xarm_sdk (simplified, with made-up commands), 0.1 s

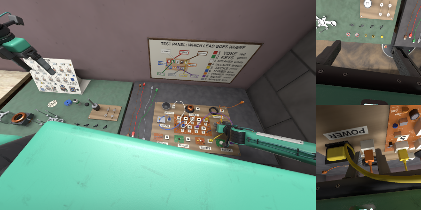R 488 -354 50, 62 6 -78, -10 99 -1, 30. L 378 581 467, 0 0 -100, 0 -100 0, 110. Base. Camera 121 15 765, 52 11 -85, 20 -98 0
right.set_servo_cartesian([488.3, -353.6, 49.6, -179.5, 38.3, -173.8])
right.set_gripper_position(230)
left.set_servo_cartesian([377.6, 581.5, 467.0, 179.9, 0.1, 0.0])
left.set_gripper_position(850)
base.move(0.0, 0.0, 0.0)

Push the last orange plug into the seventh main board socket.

right.set_servo_cartesian([486.1, -352.8, 52.9, -179.5, 38.3, -173.8])
left.set_servo_cartesian([377.6, 581.5, 466.9, 179.9, 0.1, 0.0])
base.move(0.0, -0.1, 0.0)
